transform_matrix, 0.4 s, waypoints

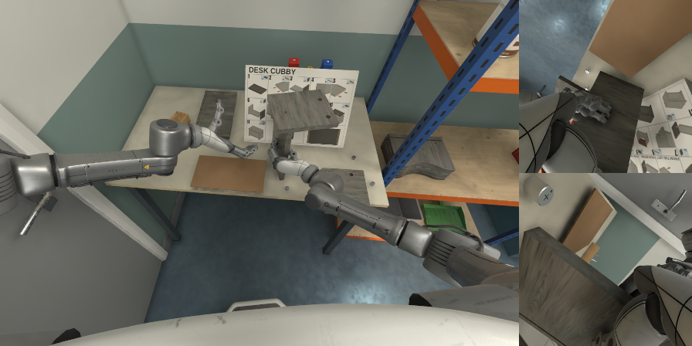R 677 -129 928, 100 8 -1, -8 100 -1, 11, tips 16 34 134, 25 61 135, 7 61 135, -11 61 131. L 677 15 1047, 78 -62 0, 42 53 74, 104, tips 6 36 117, 25 -137 117, 7 -138 117, -12 -138 113. Base. Head -5 56. Camera 126 -6 1585, 56 -5 -83, -9 -100 0
right matrix: -0.005 -0.081 0.997 0.677 -0.007 0.997 0.081 -0.129 -1.000 -0.006 -0.005 0.928; gripper: 0.011; thumb: 0.016 0.034 0.134; index: 0.025 0.061 0.135; middle: 0.007 0.061 0.135; ring: -0.011 0.061 0.131
left matrix: 0.458 0.421 0.783 0.677 0.578 0.528 -0.622 0.015 -0.676 0.737 -0.002 1.047; gripper: 0.104; thumb: 0.006 0.036 0.117; index: 0.025 -0.137 0.117; middle: 0.007 -0.138 0.117; ring: -0.012 -0.138 0.113
base: 0.000 0.000 0.000
head: -0.089 0.976

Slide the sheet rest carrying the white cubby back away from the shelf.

right matrix: -0.007 -0.081 0.997 0.677 -0.004 0.997 0.081 -0.128 -1.000 -0.004 -0.007 0.928; gripper: 0.001; thumb: 0.018 0.090 0.098; index: 0.018 0.027 0.114; middle: 0.006 0.046 0.127; ring: -0.011 0.051 0.127
left matrix: 0.189 0.415 0.890 0.679 0.555 0.703 -0.445 0.024 -0.810 0.578 -0.097 1.043; index: 0.024 -0.137 0.117; middle: 0.007 -0.137 0.117
